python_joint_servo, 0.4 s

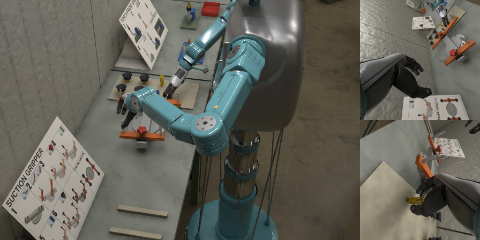R joints 17 59 -63 107 26 -21 -16, 356 -236 888, 40 -13 -91, 33 95 0, 34, tips 16 23 124, 24 73 125, 6 73 125. L joints 43 77 -56 123 76 -33 -32, 429 260 1122, 42 2 -91, -36 92 -15, 52, tips 16 -13 125, 24 -80 125, 6 -80 125. Torso joints 483. Base. Camera 20 1511 2167, 13 -77 -63, -99 -17 1
right.servo_j([0.292, 1.024, -1.101, 1.862, 0.451, -0.364, -0.272])
right.gripper.move(0.034)
right.move_thumb(0.016, 0.023, 0.124)
right.move_index(0.024, 0.073, 0.125)
right.move_middle(0.006, 0.073, 0.125)
left.servo_j([0.749, 1.345, -0.972, 2.145, 1.319, -0.582, -0.567])
left.gripper.move(0.052)
left.move_thumb(0.016, -0.013, 0.125)
left.move_index(0.024, -0.080, 0.125)
left.move_middle(0.006, -0.080, 0.125)
torso.move(0.483)
base.move(0.000, 0.000, 0.000)

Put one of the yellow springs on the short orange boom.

right.servo_j([0.289, 1.017, -1.102, 1.851, 0.446, -0.360, -0.274])
right.gripper.move(0.040)
right.move_thumb(0.015, 0.019, 0.125)
right.move_index(0.024, 0.074, 0.126)
right.move_middle(0.006, 0.075, 0.126)
left.servo_j([0.749, 1.345, -0.972, 2.144, 1.320, -0.581, -0.568])
left.move_thumb(0.015, -0.014, 0.125)
left.move_index(0.024, -0.081, 0.125)
